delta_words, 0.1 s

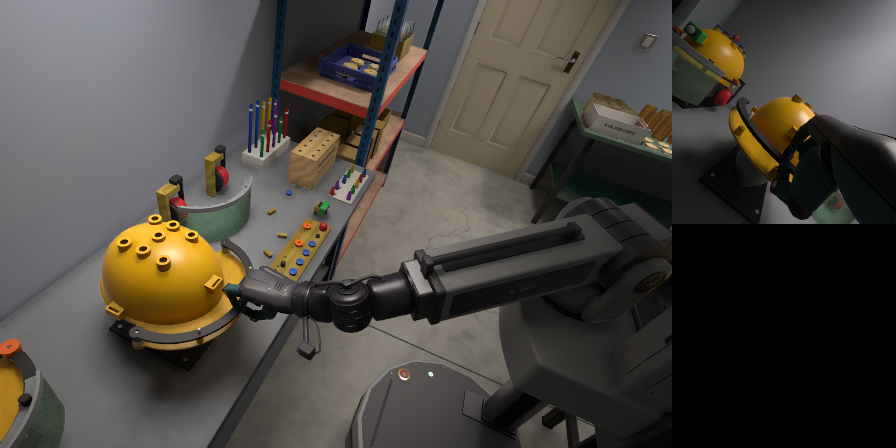R -77 611 429, -49 85 19, -82 -52 25, 0, tips 18 37 102, 18 60 105, 7 32 71, -8 28 67, -17 30 60. Base. Camera 782, 12 65 75, 98 -18 0

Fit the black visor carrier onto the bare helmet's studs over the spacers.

R down 4 near 1t500504498i502492495m500500500r499500497l501500502 B500500500
